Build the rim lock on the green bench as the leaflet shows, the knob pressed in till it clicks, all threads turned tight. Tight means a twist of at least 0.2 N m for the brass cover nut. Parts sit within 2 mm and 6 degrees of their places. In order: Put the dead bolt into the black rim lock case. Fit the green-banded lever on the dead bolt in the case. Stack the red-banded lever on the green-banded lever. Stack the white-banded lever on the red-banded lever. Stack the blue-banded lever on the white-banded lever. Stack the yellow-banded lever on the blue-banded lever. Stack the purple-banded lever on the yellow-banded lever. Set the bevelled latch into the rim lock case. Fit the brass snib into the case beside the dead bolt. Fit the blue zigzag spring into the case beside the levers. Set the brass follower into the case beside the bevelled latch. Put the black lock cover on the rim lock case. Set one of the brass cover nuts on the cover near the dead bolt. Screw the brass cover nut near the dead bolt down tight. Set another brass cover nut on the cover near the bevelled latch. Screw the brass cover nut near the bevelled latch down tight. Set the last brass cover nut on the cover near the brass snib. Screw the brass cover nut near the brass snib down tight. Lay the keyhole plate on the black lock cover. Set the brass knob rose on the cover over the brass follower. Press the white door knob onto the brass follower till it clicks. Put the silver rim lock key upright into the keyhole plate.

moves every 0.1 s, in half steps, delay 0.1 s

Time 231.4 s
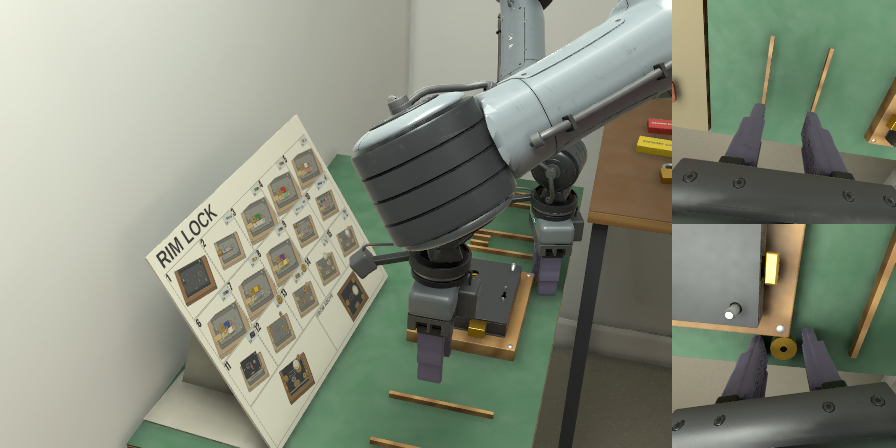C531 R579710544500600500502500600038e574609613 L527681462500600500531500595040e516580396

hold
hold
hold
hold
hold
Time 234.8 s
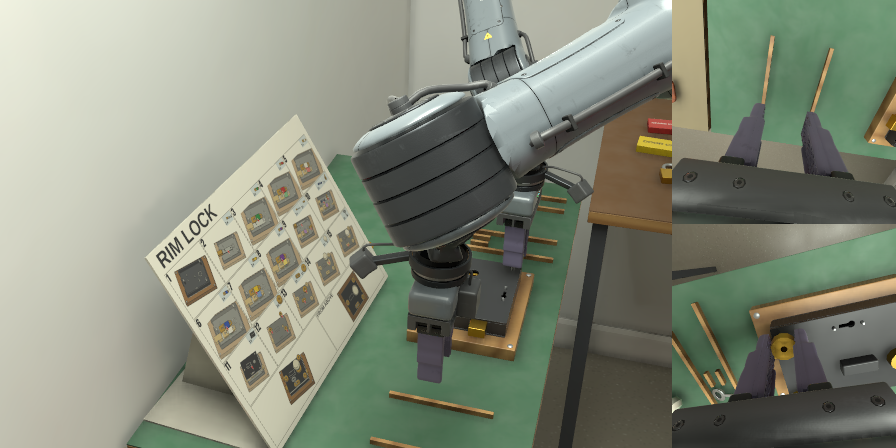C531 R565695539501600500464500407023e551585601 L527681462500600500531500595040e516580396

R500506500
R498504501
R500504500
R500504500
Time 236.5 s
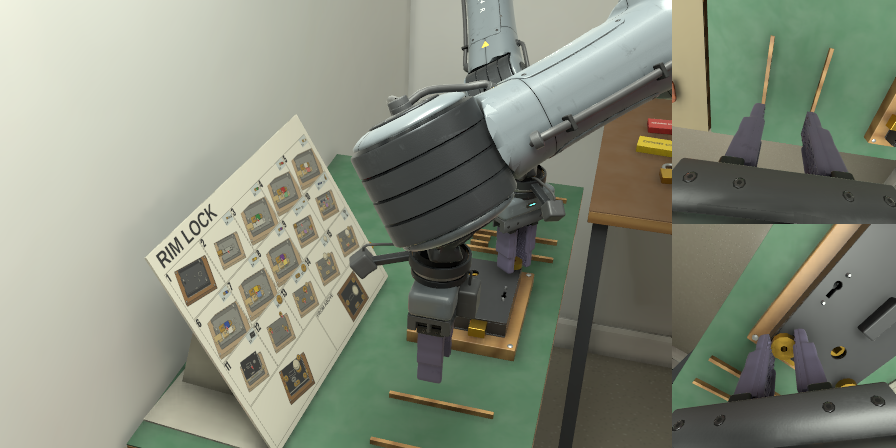C531 R565698539501600499409500458023e556592605 L527681462500600500531500595040e516580396

R500502500500618500500
R500502500500616500500
R500502500500616500500
R500502500500618500500
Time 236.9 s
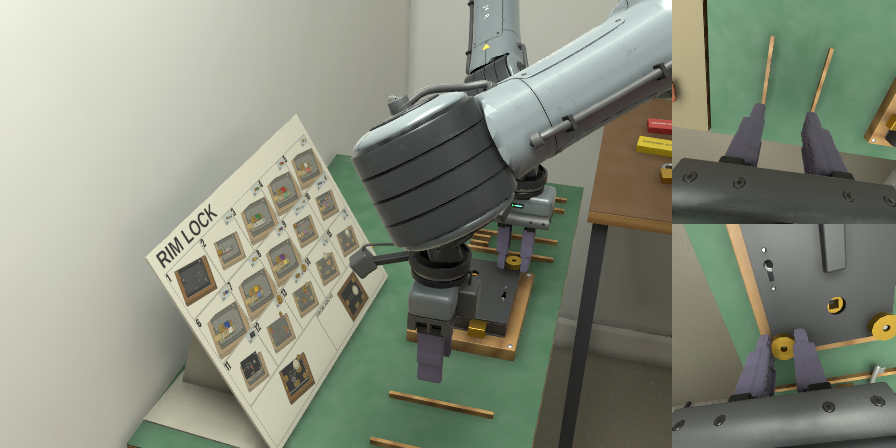C531 R565698539500600499410500545023e562599608 L527681462500600500531500595040e516580396

R500502500500616500500e518524503
R500502500500616500500
R500502500500618500500
R500502500500618500500e501504496
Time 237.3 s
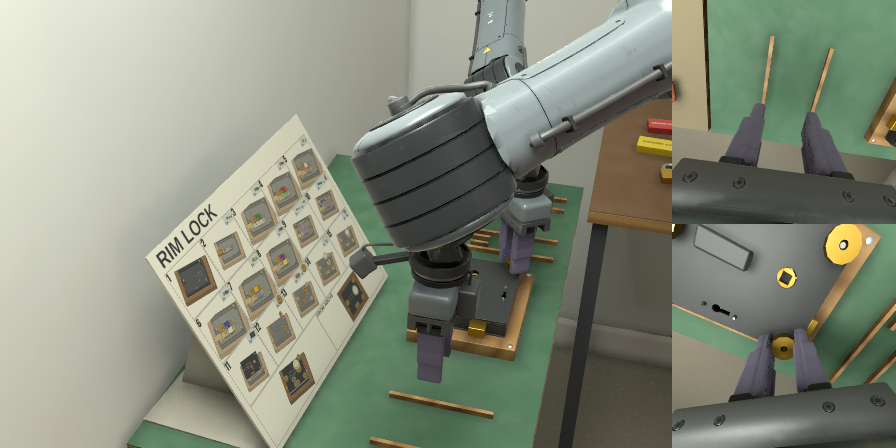C531 R565698539499600499479500598023e566604610 L527681462500600500531500595040e516580396

R500502500500616500500e489492493
R500502500500616500500e491496492
R500502500500616500500e489494493
R500502500500616500500e494496494
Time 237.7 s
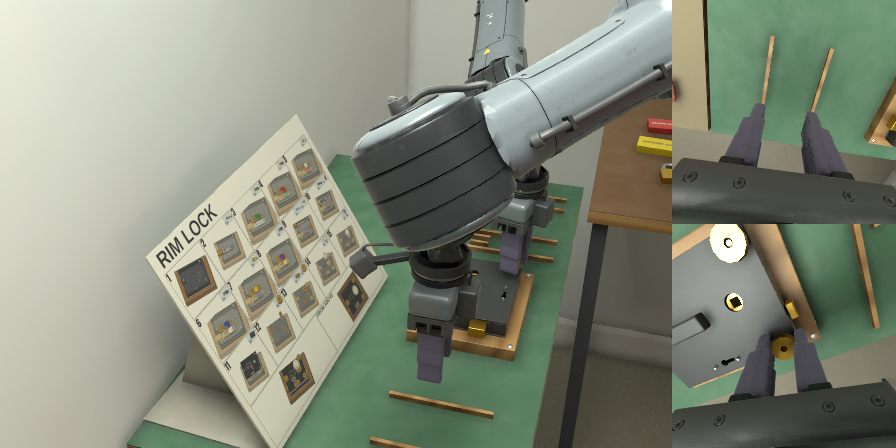C531 R565698539499600501563500578023e566605609 L527681462500600500531500595040e516580396

R500502500500616500500e492494494
R500502500500616500500e499500498
R500502500500616500500e497500499
R500502500500616500500e500502500
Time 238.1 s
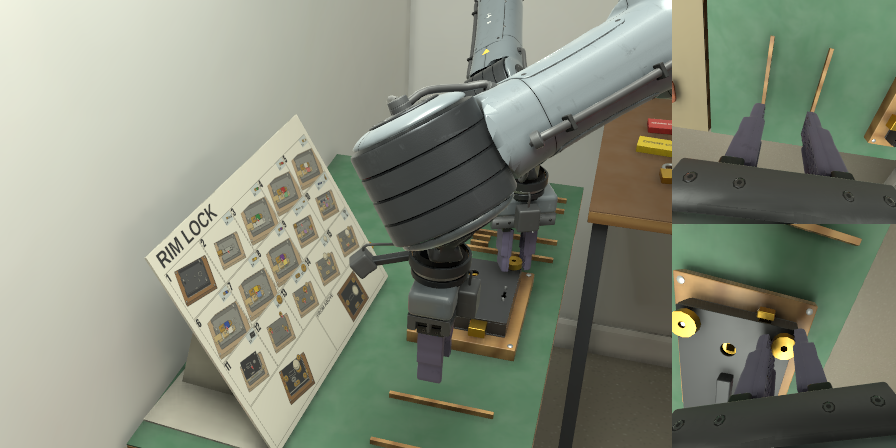C531 R565698539500600501600500500023e564604608 L527681462500600500531500595040e516580396

R500502500500616500500e497498499
R500502500500612500500e501498502
R500502500500598500500
R500502500500580500510
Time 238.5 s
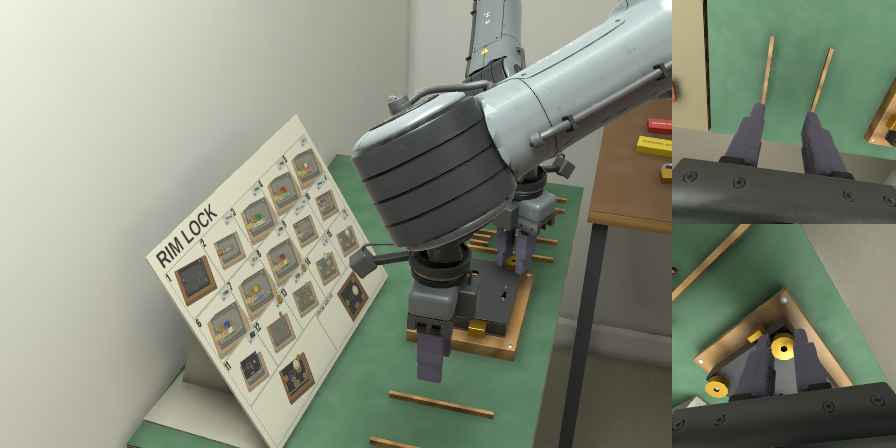C531 R565698539501600501565500424023e564603608 L527681462500600500531500595040e516580396

R500502500500546500509
hold
R500502500500502500500
hold
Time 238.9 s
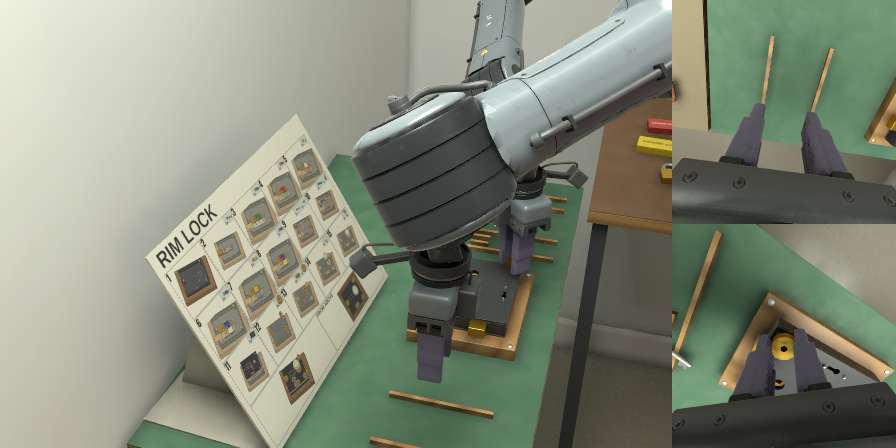C531 R565698539501600501540500409030e566606609 L527681462500600500531500595040e516580396

hold
R500500500500494500500
R500498500498466501500e492488501
R500496500499434503500
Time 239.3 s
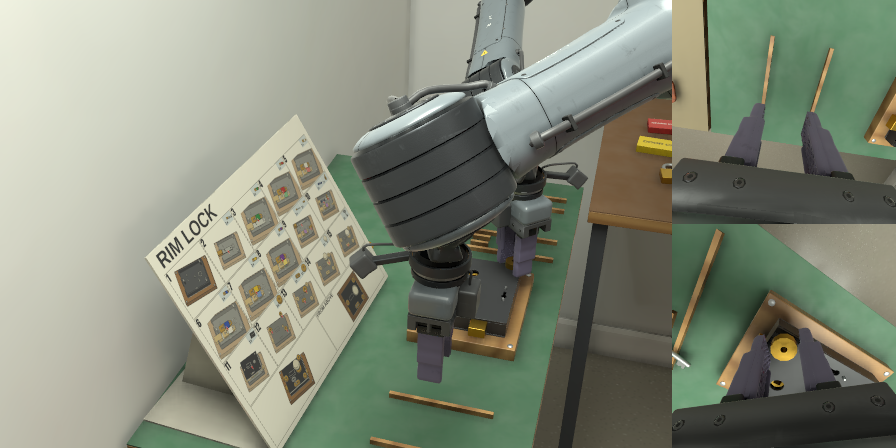C531 R565698539501600501545500411032e566606609 L527681462500600500531500595040e516580396

R498496501499408503500
R500500500500392500500e479474494
R499500498499386498500
R499500498499384498500
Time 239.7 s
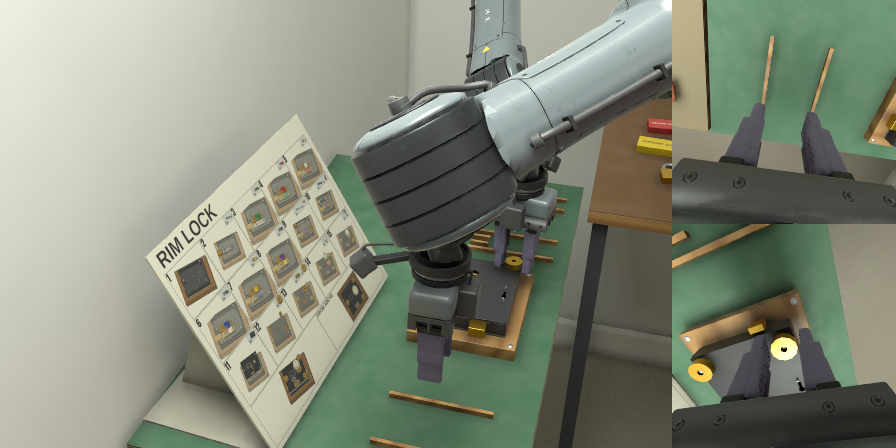C531 R565698539500600500593500464032e563601608 L527681462500600500531500595040e516580396

R500500500500384500500e477472489
R502500499500386500500
R500500500500386500500
R500500500500384500500e474468485
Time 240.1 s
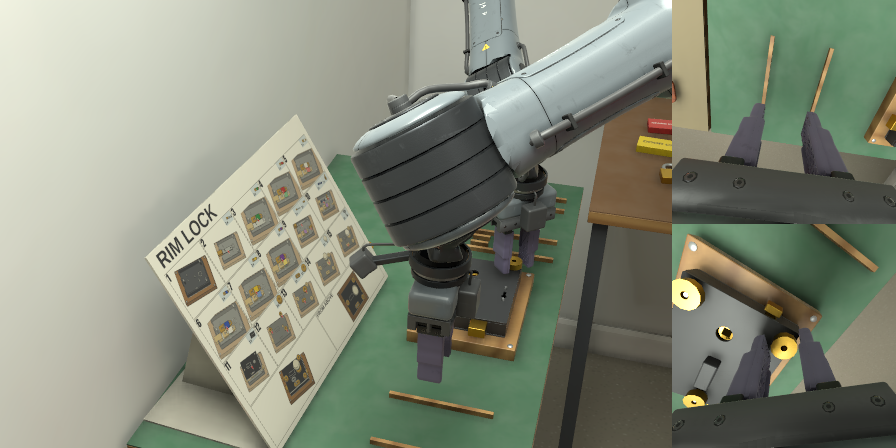C531 R565698539500600500587500549032e558595605 L527681462500600500531500595040e516580396

R501500502500384500500
R500498500500384500500e487482492
R500498500500384500500e495490497
R500500500499384498500e503502503
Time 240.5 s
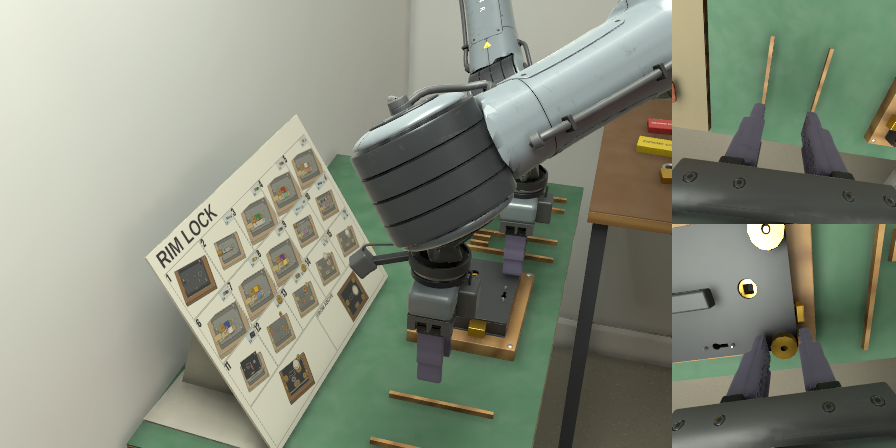C531 R565697539500600500516500599032e553590602 L527681462500600500531500595040e516580396

R500502500499386498500
R500502500500384500500e500502500
R498500501498384501500e502500499
R501500502500384500500e502500506
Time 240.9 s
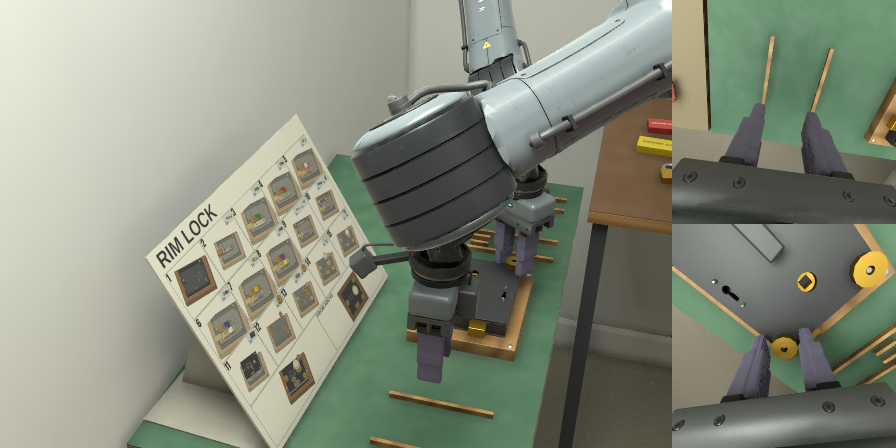C531 R565698539500600500433500574032e553589602 L527681462500600500531500595040e516580396

R500498500500384500500
R501500497500386500500e499500498
R499500498500384500500e504506505
R501500502500384500500e501500504
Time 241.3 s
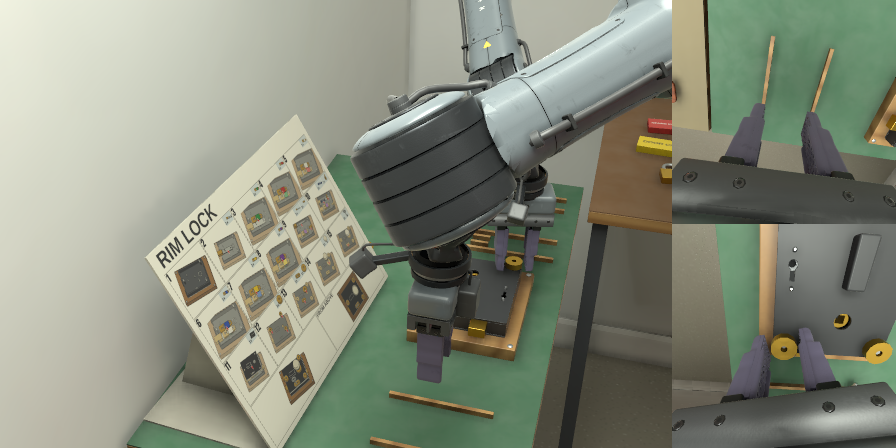C531 R565698539500600500400500495032e553589602 L526681462500600500531500595040e516580396

R501500502500384500500
R500500500500388500500
R497500499500402500500
R500500500500420500468
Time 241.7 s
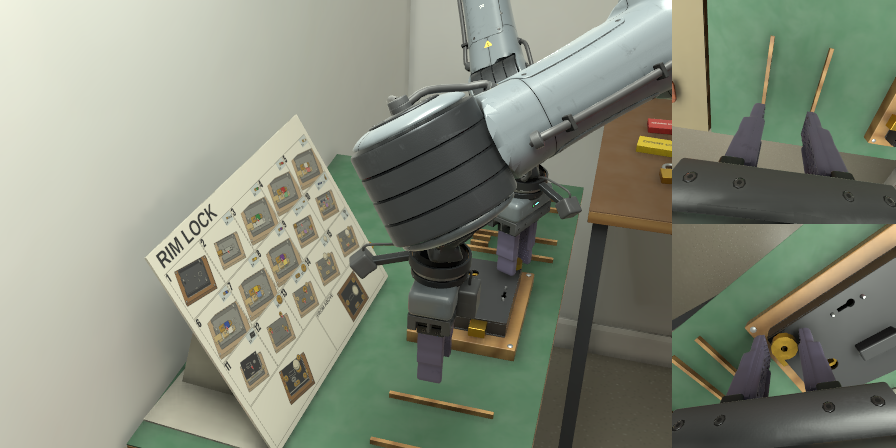C531 R565698539500600500439500421032e551586600 L527681462500600500531500595040e516580396

R500500500500454500500
R500500500
hold
hold
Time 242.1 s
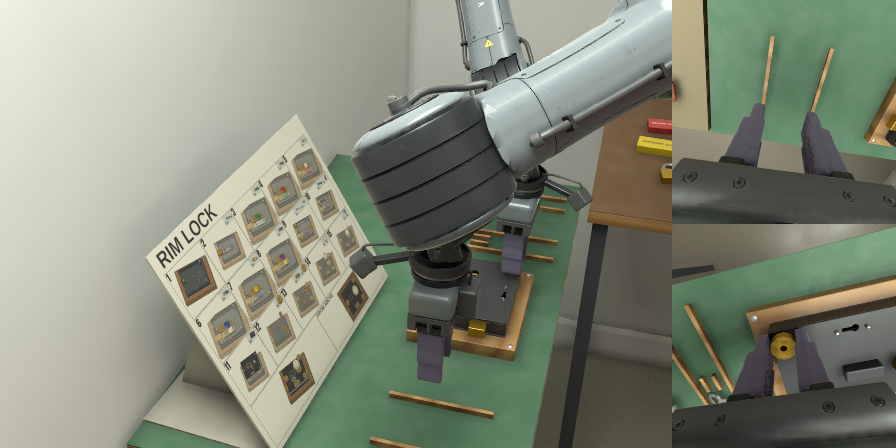C531 R565698539500600500464500407024e549583597 L527681462500600500531500595040e516580396

hold
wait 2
R500500500499532498500
R500500500499568498500
R500500500500594500500
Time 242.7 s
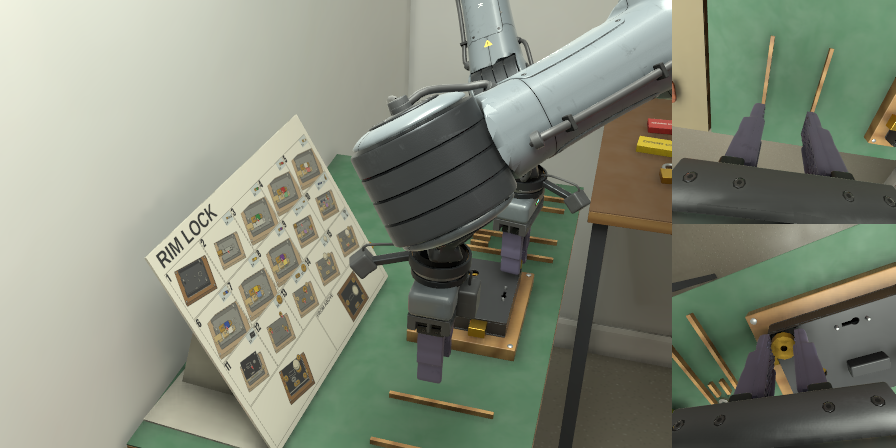C531 R565698539500600500448500415023e549584598 L527681462500600500531500595040e516580396

R500500500500608500500
R500500500500614500500
R500500500500616500500
R500500500500616500500
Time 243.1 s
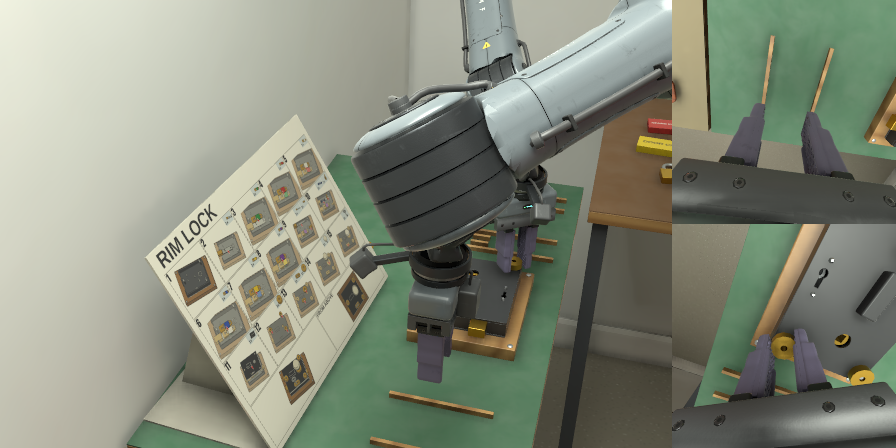C531 R565698539500600500402500480023e554590603 L527681462500600500531500595040e516580396

R500500500500614500500
R500500500500616500500
R500500500500616500500
R500500500500616500500e518522509
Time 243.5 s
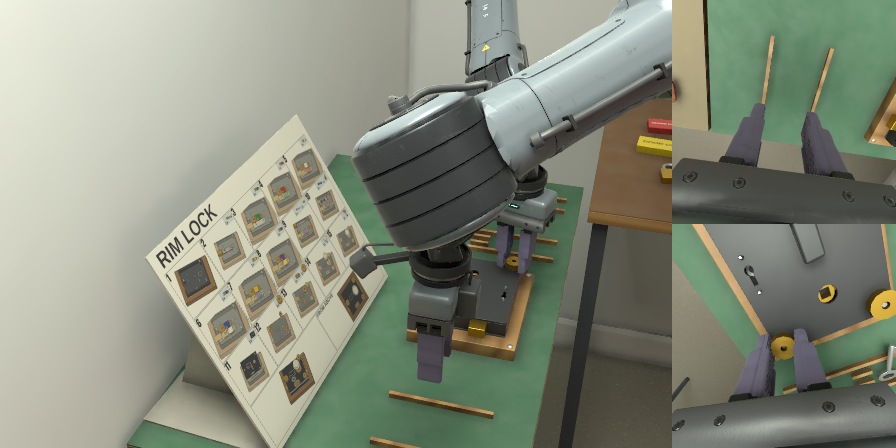C531 R565698539500600500423500564023e560597607 L527681462500600500531500595040e516580396

R500500500500616500500
R500500500500614500500
R500500500500616500500
R500500500500616500500e507506502
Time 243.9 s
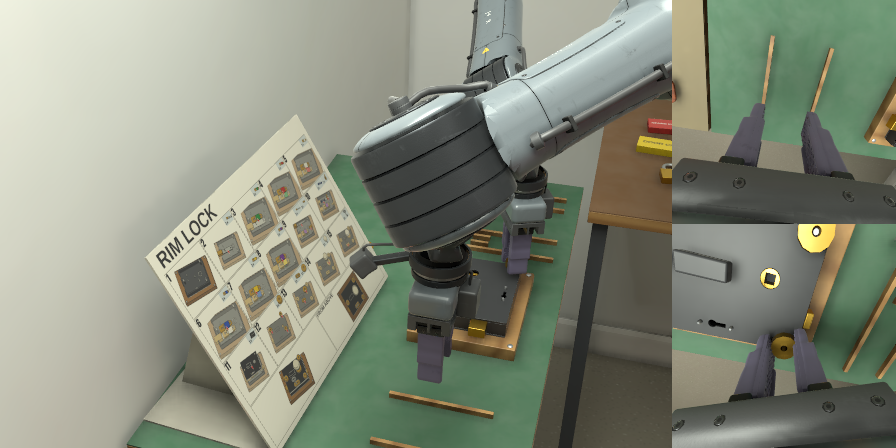C531 R565698539500600500501500600023e564603609 L527681462500600500531500595040e516580396

R500500500500616500500e500498500
R500500500500616500500e500500500
R500500500500616500500e500500500
R500500500500616500500e503504501
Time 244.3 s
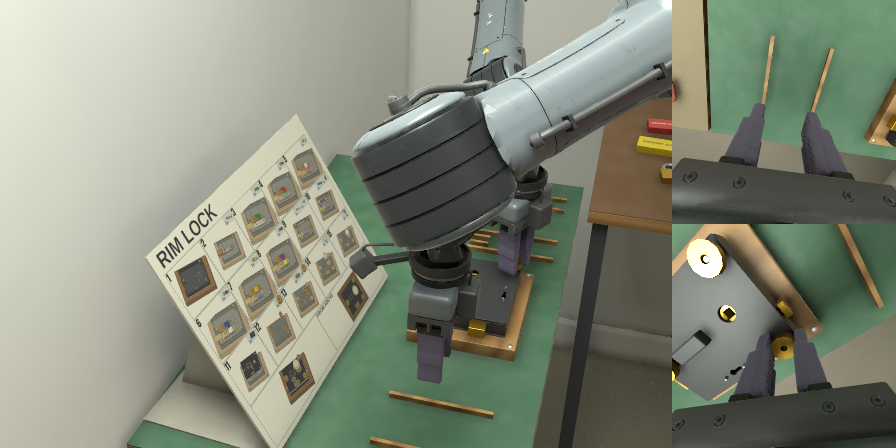C531 R565698539500600500579500562023e566604609 L527681462500600500531500595040e516580396

R500500500500616500500e498500501
R500500500500616500500
R500500500500616500500e500498500 L500500500
R500500500500616500500e497496499
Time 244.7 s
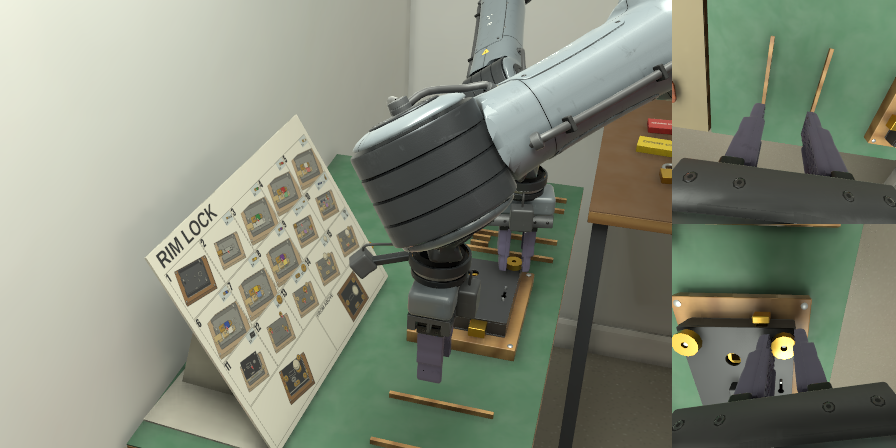C531 R565698539500600500597500477023e566605609 L527681462500600500531500595040e516580396

R500500500500612500500e493492498
R500500500500598500500e496496499
R500500500500578500510
R500500500500546500509
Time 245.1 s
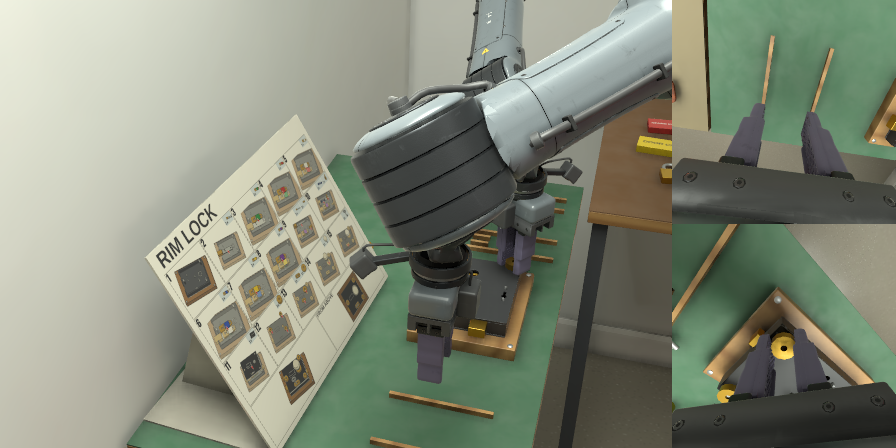C531 R565698539500600500552500415023e565604609 L527681462500600500531500595040e516580396

R500500500500516500500
hold
hold
hold
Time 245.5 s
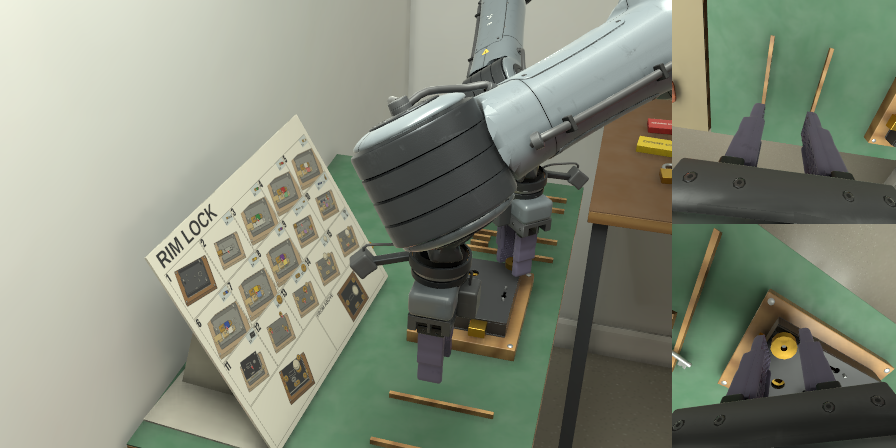C531 R565698539500600500540500408032e567605609 L527681462500600500531500595040e516580396

R500500500500494500500
R500500500500466500500
R500498500500436500500e486482496
R500498500500410500500
